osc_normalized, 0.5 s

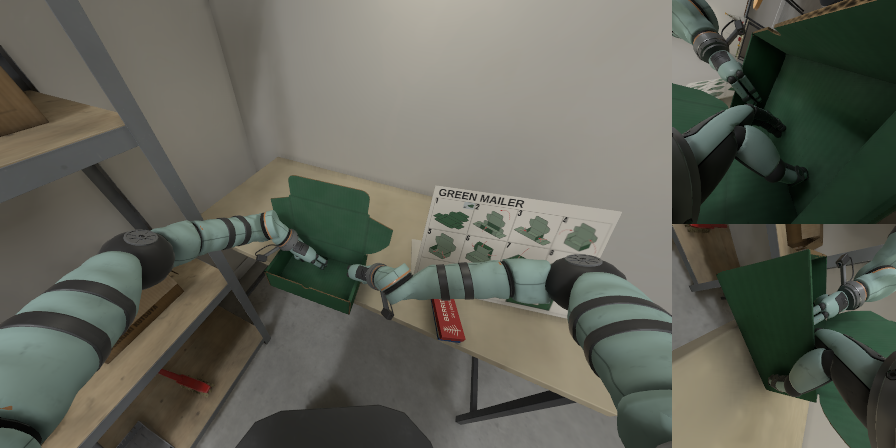R 498 -100 31, 53 -22 -82, 40 91 2, 7, tips 12 27 104, 18 47 106, 3 47 107. L 556 49 15, 27 -14 -95, 43 90 -1, 58, tips 12 -5 104, 16 -77 104, 3 -75 105. Base. Head -3 39. Camera 130 -6 613, 71 -4 -71, -5 -100 0

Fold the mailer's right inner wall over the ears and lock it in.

[0.010, 0.000, -0.024, -0.086, 0.031, 0.002, 1.00, 0.004, 0.014, -0.005, 0.000, 0.000, 0.000, 0.000, 0.000, 0.000, 0.004, 0.004, 0.024, 0.000, 0.000, 0.000, -0.44, 0.000, 0.000, 0.000, 0.000, 0.000, 0.000, 0.000, 0.000, 0.000, 0.000, 0.000, 0.000, 0.000, 0.000]
